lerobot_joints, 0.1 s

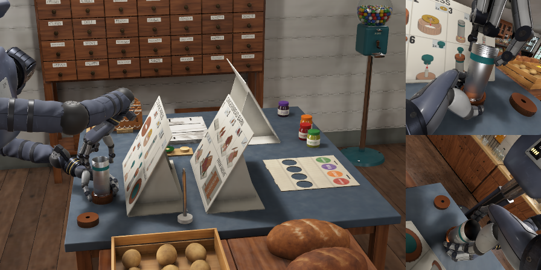R joints 81 -16 -95 65 109 -111 -133, 369 109 959, 0 0 -100, -78 -62 0, 64, tips 15 7 124, 23 87 125, 6 86 125, -10 40 66, -21 39 59. L joints -37 8 -7 122 45 -17 10, 366 105 843, 41 -71 -58, -91 -33 -24, 66, tips 16 -13 125, 21 -98 126, 3 -90 126, -13 -86 121, -26 -83 109. Torso joints 743. Camera 958 -1598 1731, -13 92 -36, 99 14 -1
{"right_j1.pos": 80.6, "right_j2.pos": -16.0, "right_j3.pos": -95.5, "right_j4.pos": 65.0, "right_j5.pos": 108.9, "right_j6.pos": -110.5, "right_j7.pos": -133.3, "right_grip.pos": 67, "right_thumb_x.pos": 15.1, "right_thumb_y.pos": 6.9, "right_thumb_z.pos": 124.4, "right_index_x.pos": 23.3, "right_index_y.pos": 86.8, "right_index_z.pos": 125.2, "right_middle_x.pos": 5.9, "right_middle_y.pos": 86.0, "right_middle_z.pos": 125.1, "right_ring_x.pos": -9.8, "right_ring_y.pos": 40.3, "right_ring_z.pos": 66.0, "right_little_x.pos": -21.0, "right_little_y.pos": 38.9, "right_little_z.pos": 59.4, "left_j1.pos": -37.0, "left_j2.pos": 8.5, "left_j3.pos": -6.9, "left_j4.pos": 122.0, "left_j5.pos": 44.9, "left_j6.pos": -17.4, "left_j7.pos": 10.4, "left_grip.pos": 69, "left_thumb_x.pos": 16.4, "left_thumb_y.pos": -12.8, "left_thumb_z.pos": 124.5, "left_index_x.pos": 21.0, "left_index_y.pos": -97.9, "left_index_z.pos": 125.7, "left_middle_x.pos": 3.1, "left_middle_y.pos": -90.1, "left_middle_z.pos": 125.5, "left_ring_x.pos": -13.1, "left_ring_y.pos": -85.7, "left_ring_z.pos": 121.5, "left_little_x.pos": -25.8, "left_little_y.pos": -83.4, "left_little_z.pos": 109.0, "t1.pos": 742.6}

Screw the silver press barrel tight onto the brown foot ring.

{"right_j1.pos": 80.6, "right_j2.pos": -16.1, "right_j3.pos": -95.6, "right_j4.pos": 64.5, "right_j5.pos": 108.6, "right_j6.pos": -110.5, "right_j7.pos": -133.7, "right_grip.pos": 61, "right_thumb_x.pos": 15.1, "right_thumb_y.pos": 12.0, "right_thumb_z.pos": 124.4, "right_index_x.pos": 23.3, "right_index_y.pos": 81.7, "right_index_z.pos": 125.2, "right_middle_x.pos": 5.9, "right_middle_y.pos": 81.0, "right_middle_z.pos": 125.1, "right_ring_x.pos": -9.8, "right_ring_y.pos": 40.3, "right_ring_z.pos": 66.0, "right_little_x.pos": -21.6, "right_little_y.pos": 39.0, "right_little_z.pos": 58.9, "left_j1.pos": -36.9, "left_j2.pos": 8.5, "left_j3.pos": -6.9, "left_j4.pos": 121.8, "left_j5.pos": 45.1, "left_j6.pos": -17.6, "left_j7.pos": 10.6, "left_grip.pos": 53, "left_thumb_x.pos": 16.1, "left_thumb_y.pos": -40.1, "left_thumb_z.pos": 118.9, "left_index_x.pos": 21.1, "left_index_y.pos": -97.0, "left_index_z.pos": 125.6, "left_middle_x.pos": 4.5, "left_middle_y.pos": -73.1, "left_middle_z.pos": 123.1, "left_ring_x.pos": -12.6, "left_ring_y.pos": -79.4, "left_ring_z.pos": 120.9, "left_little_x.pos": -28.7, "left_little_y.pos": -82.3, "left_little_z.pos": 109.3, "t1.pos": 742.5}
